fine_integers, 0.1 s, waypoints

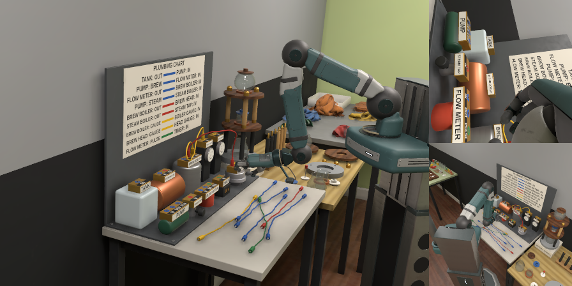R 477 -215 147, 39 -63 -67, 91 14 40, 13, tips 17 27 107, 17 67 108, 6 44 74. Base. Camera 1060 1523 777, -25 -93 -27, -97 24 6
47689,-21456,14656,16409,16310,-2306,1310,1735,2715,10671,1726,6699,10787,646,4351,7392,0,0,0

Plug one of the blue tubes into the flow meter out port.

48913,-16609,10656,20732,16827,1023,1377,1730,2650,10725,1675,6680,10764,569,4358,7397,-1,0,14
